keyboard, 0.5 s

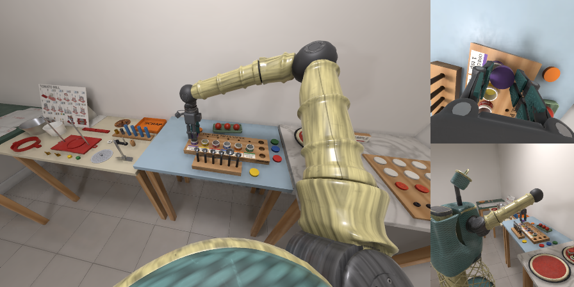R -122 501 659, 0 100 1, 19 -1 98, 45. Base. Head -24 41. Camera 591, 0 66 75, 100 0 0

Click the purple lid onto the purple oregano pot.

> f5 s12 x11
